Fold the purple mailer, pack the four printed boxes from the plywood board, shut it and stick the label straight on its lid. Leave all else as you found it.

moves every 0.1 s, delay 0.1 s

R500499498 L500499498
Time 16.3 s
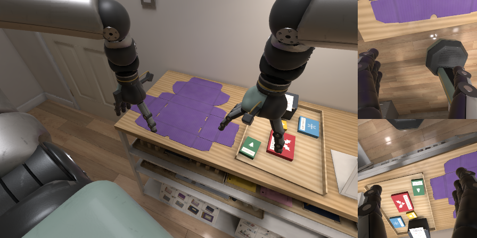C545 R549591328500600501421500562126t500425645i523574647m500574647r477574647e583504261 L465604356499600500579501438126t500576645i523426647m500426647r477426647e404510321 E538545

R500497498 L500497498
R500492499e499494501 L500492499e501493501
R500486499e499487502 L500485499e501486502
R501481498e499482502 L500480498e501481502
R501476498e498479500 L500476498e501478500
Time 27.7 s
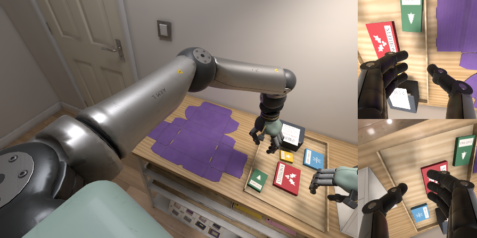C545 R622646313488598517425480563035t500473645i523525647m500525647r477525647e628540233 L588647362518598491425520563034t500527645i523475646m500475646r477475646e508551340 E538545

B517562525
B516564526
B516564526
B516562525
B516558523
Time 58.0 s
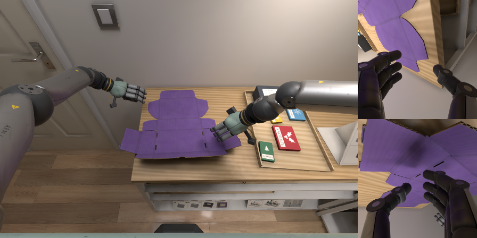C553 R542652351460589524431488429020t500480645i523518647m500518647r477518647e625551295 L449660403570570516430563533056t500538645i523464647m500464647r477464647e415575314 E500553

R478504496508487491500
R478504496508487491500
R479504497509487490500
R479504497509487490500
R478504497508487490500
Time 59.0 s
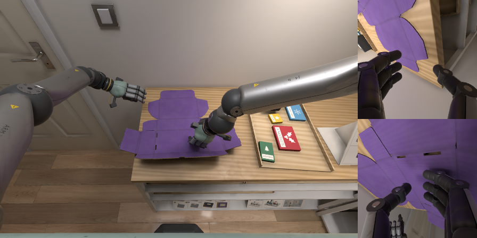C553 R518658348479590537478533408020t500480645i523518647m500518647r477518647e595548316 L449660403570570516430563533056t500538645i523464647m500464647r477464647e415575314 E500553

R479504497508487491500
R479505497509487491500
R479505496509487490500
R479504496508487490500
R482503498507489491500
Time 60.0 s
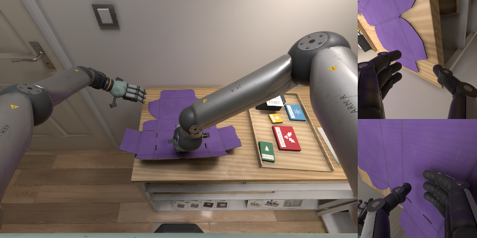C553 R502662347487585551521553418020t500480645i523518647m500518647r477518647e567551323 L449660402570570516430563533056t500538645i523464647m500464647r477464647e415575314 E500553

L501498497
L502498496
R501499498
L501498497
hold
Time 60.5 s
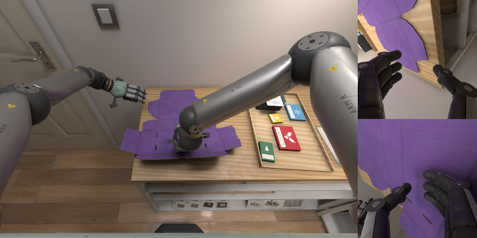C553 R502662347487585551521553418020t500480645i523518647m500518647r477518647e567551323 L449660402570570516430563533056t500538645i523464647m500464647r477464647e414574314 E500553

hold
R502508499500498500500e507511499
R503516498500496500500e514520499
R503518498501497501500e511519498 Le504503501
R503515498501498501500e510518498
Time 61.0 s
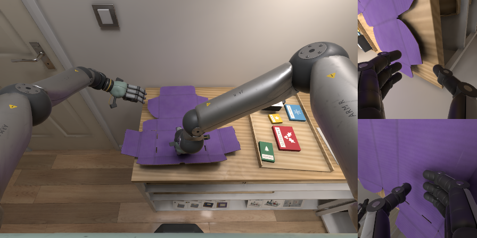C553 R502667346485585550524553418020t500480645i523518647m500518647r477518647e570556322 L449660402570570516430563533056t500538645i523464647m500464647r477464647e415575314 E500553

R501512498e508517498
R500509499e507515498
R500507499
Rm500503501
Ri500504502m500505501r500505501
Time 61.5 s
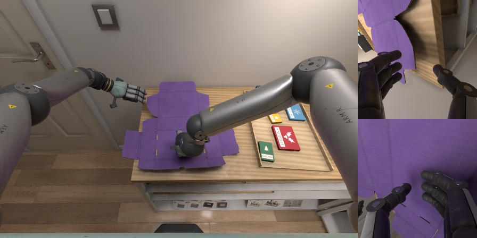C553 R502671347484585551525553419017t500480645i523515645m500514645r477514645e574563322 L449660402570570516430563533056t500538645i523464647m500464647r477464647e414575315 E500553

Ri500505502m500506502r500506502
R500504501500500500500m500507502r500507502 L502499498t500498500i500502500m500502500r500502500
Ri500507503m500507503r500507503 L507503496498497499500t500495500i500505500m500505500r500505500
Ri500507503m500508503r500508503 L513506495497494499500
Ri500508503m500508503r500508503 L517508494496494499500t500495500i500505500m500505500r500505500
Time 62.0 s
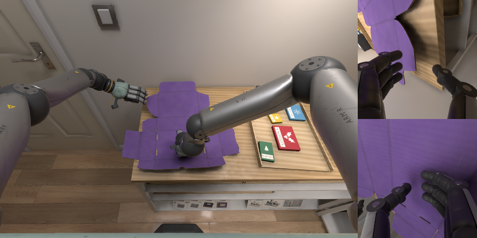C553 R502671347485585550525553419017t500480645i523515645m500515645r477515645e574562322 L451661402570570516429564529051t500535645i523467647m500467647r477467647e413575315 E500553

Rm500509503r500508503 L517507495497494500500t500495500i500505500m500505500r500505500
Ri500508503r500509503 L521506496498496500500t500495500i500505500m500506500r500505500
Ri500508503m500509503 L524502499t500495500i500505500m500506500r500505500
Ri500508503m500509503r500509503 L528501500499500500500t500495500i500505500m500506500r500505500
Ri500508503m500510503r500509503 L525500500500500500500t500494500i500505500m500506500r500505500
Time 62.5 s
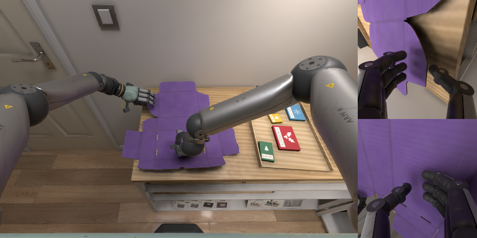C553 R502671347485585551525553419019t500480645i523516646m500516646r477516646e574562322 L462665401569570519428566522037t500529645i523474647m500474647r477474647e413575314 E500553

Ri500509503r500510503 L515496498503503501500t500499500i500505500m500506500r500505500
L504491496507507502500i500505500m500506500r500505500
Rm500510502 L498483492513512503500i500505500m500506500r500505500
L497478488517517504500i500505500m500506500r500505500
Rm500510502 L498475486518519504500i500505500m500506500r500505500e481471496
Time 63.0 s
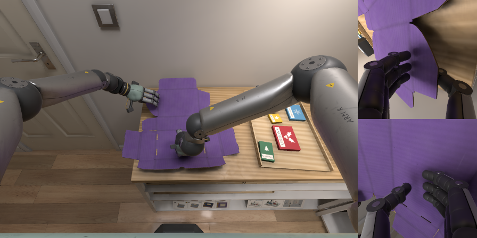C553 R502670347485585551525553419020t500480645i523517647m500517646r477517646e574562322 L467660398569570519430558541027t500527645i523481647m500483647r477481647e411571315 E500553

Ri500509502r500510502 L499477485518518504500i500505500m500506500r500505500e483474497
R501507498 L499478484517517504500i500505500m500506500r500505500e482479494
L499479483516516504500i500505500m500506500r500505500e481484492
Ri500509503r500510503 L499480482515515504500i500505500m500506500r500505500e481487490
Rm500510503 L499482481514514504500i500505500m500506500r500505500e482488491
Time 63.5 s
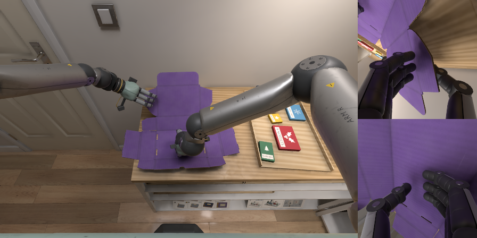C553 R502670347485585551525553419020t500480645i523518646m500518646r477518646e574562322 L466648390569570519445533577019t500528645i523488647m500491647r477488647e399557311 E500553

L499484480513514503500i500505500r500505500e484490489
L500486479512513503500i500505500r500505500e484493489
L500487477512512503500t500498500i500501500r500501500
L501489476512512503500t500490497i500503498m500505497r500503498
L501492475511511503500t500477492i500508495m500511494r500508495
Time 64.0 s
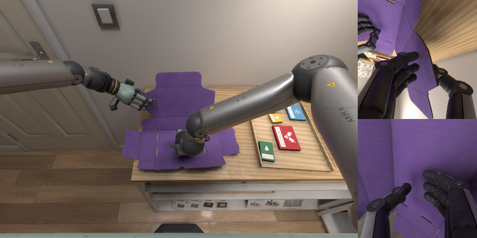C553 R502670347485585551525553419021t500480645i523518647m500518647r477518647e574562322 L466640378569570519466509593015t500528645i523493647m500496647r477493647e389550304 E500553

L501493474511511503500t500467485i500514492m500516491r500514492e486497487
L501496474510511503500t500470485i500514493m500514492r500514493e485500487
L501497473510510502500t500475487i500513495m500517492r500511496e486502486
L501499474510510502500i500513494m500518491r500508497e485504486
L501501474509510503500t500475487i500513494r500509497e488503488
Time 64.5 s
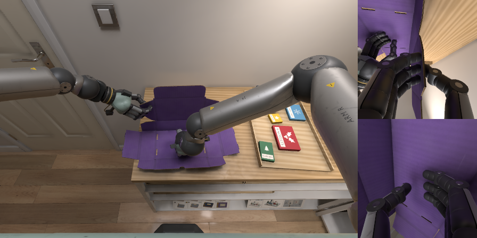C553 R502670347485585551525553419021t500480645i523518647m500518647r477518647e574562322 L466638364569569519485488598000t500516642i523499644m500501645r477502642e380548296 E500553

L501504474509510503500i500514493m500518490r500509496
L501505474510509502500
L501508474512507502500e486511484
L501509475513505502500e486514482
Ri500508502 L501506485509502502500
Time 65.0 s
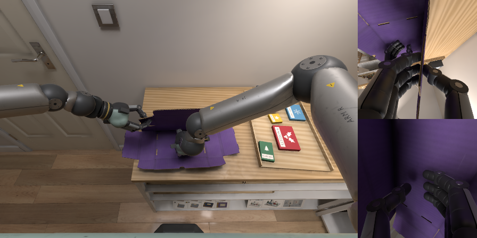C553 R502670347485585551525553419021t500480645i523518647m500518647r477518647e574562322 L467641350570568522502468595000t500516642i523500645m500502645r477502643e373551287 E500553

L501502495
hold
Lm500519489r500510494
hold
L500500499
R502506496m500509503 L500501499501500501500
R506496488 L500501498
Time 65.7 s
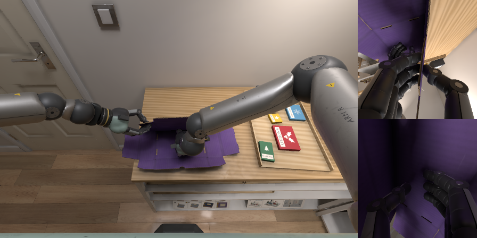C553 R502670347485585551525553419020t500480645i523518647m500518647r477518647e574562322 L467642348569568525504462593000t500516642i523500645m500502645r477502643e371553284 E500553

R512486478499499500500 L500501498501500501500
R523483471498497499500i500504501m500506501 L500501498
R533485467497495498500i500496499m500496498r500496499 L501502497501500501500
R538489465497494498500i500493498m500493498r500492498e541492489
R539491466496493498500m500493498e549499482 L500501498501499500500t500476488i500513492m500519488
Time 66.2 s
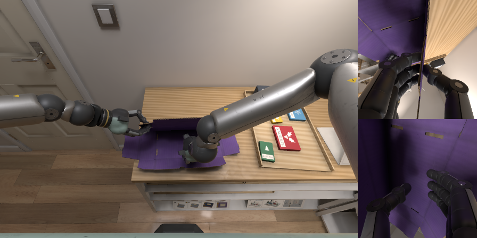C553 R510665337484586548528551418029t500480645i523525649m500526649r477527649e584557320 L467642347569568526505461592000t500516642i523500645m500502645r477502643e370554283 E500553

R538494470494491497500r500495498e552504476 L500501498501499500500
R534495475493490496500e547501476 L501502498501500501500
R530496478492488495500e539497478 L500501499501500501500
R529497480491485494500e535499476 L500501499
R529499481491485494500 L500502498501500500500
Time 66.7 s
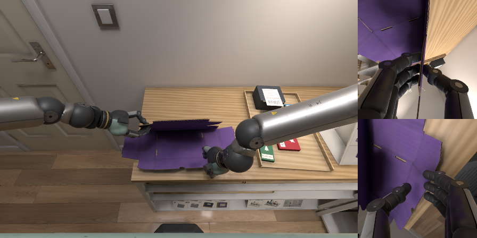C553 R531661320482592535547539420021t500480645i523519647m500519647r477518646e609557309 L467643347569567527505459591000t500516642i523500644m500502645r477502643e369554282 E500553

R529498482491485495500 L500502498
R528498483491485495500m500499500 L500502498501499501500
R526498484491486494500 L500503497502499501500
R516499489494491496500e509499493 L501507490507500501500m500520487
L501512484513500501500
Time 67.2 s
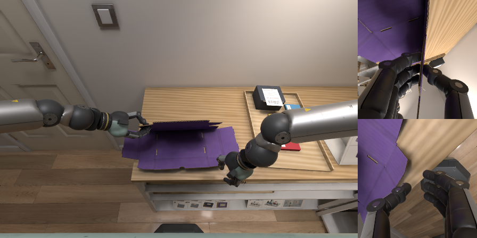C553 R547660310486598514571520432021t500480645i523519647m500518647r477518646e622553299 L467643346569567529504456590000t500516642i523500644m500502645r477502643e369555282 E500553

L501516480517499500500e491522481
L501518480519499500500e493527481
L500519482519499501500e496527484
L500519483518499501500e499527487
L500520485517499501500
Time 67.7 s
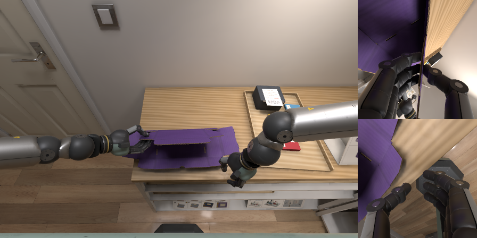C553 R548660310487598512573517434020t500480645i523519647m500518647r477518646e623554298 L468651337568556547505432573000t500516642i523500644m500502645r477502643e365565273 E500553

L500519487517499501500
L500517489514499501500
L500514491510499501500
L500508495506499500500t500477489i500513492m500521487
hold
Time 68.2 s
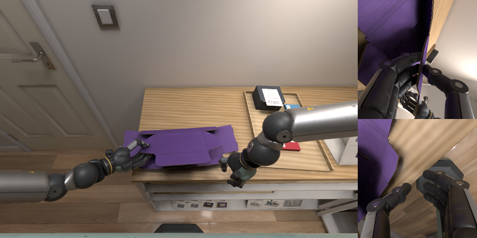C553 R548661310487598512573517434020t500480645i523519647m500518647r477518646e623554298 L468659331567543560506416554000t500516642i523500644m500502645r477502643e367578270 E500553

hold
L500499499498500501500
L500491504492500500500
L500481510485501500500
L500475516479501500500
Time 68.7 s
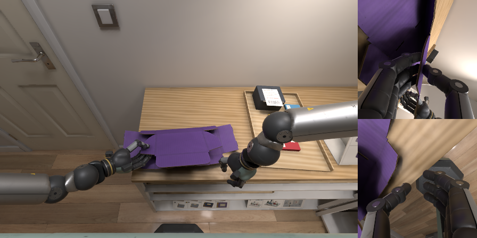C553 R548661310487598512573517434020t500480645i523519647m500518647r477518646e623554298 L468659331567544560506417555000t500516642i523500644m500502645r477502643e367576270 E500553

L499473520476501500500
L498473525474502500500
L498474528473502500500
L498478528474502500500e515478532
L498482527476502500500e519480534
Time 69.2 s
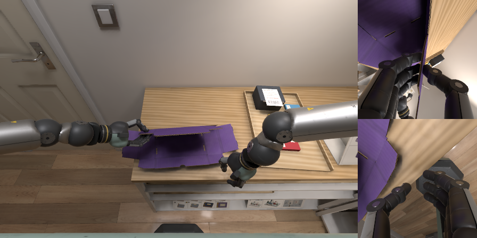C553 R548661310487598512573517434020t500480645i523519647m500518647r477518646e623554298 L467646343569564534506448585000t500516642i523501644m500502645r477502643e366561276 E500553

L498486523482500500500t500477490m500522486r500511494
L499490517488498500500
L500493512493497500500
L500495509496497500500
hold
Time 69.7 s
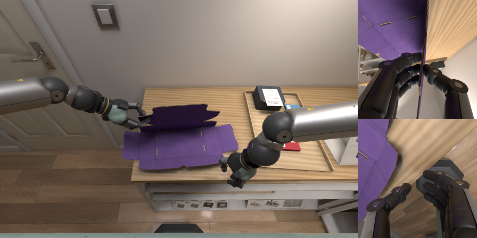C553 R548661309487598512573517434020t500480645i523519647m500518647r477518646e623554297 L465639354570570515504476597000t500516643i523501644m500502645r477502643e373555287 E500553

L501498501
hold
hold
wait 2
L500500500
L500501501
